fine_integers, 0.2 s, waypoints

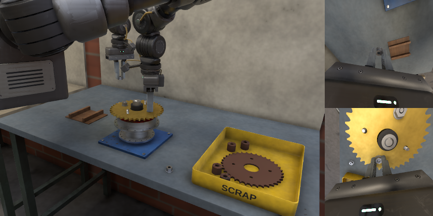R 429 -87 143, 0 0 -100, 54 84 0, 16. L 474 206 183, -1 0 -100, -99 10 1, 16. Base. Camera -54 -786 471, 57 74 -36, 80 -60 3
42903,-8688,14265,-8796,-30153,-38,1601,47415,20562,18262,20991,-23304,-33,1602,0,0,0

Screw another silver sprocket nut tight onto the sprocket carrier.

42917,-8672,14260,-16303,-26854,-37,2,47402,20539,18252,20976,-23319,-23,18,-2,-1,-2
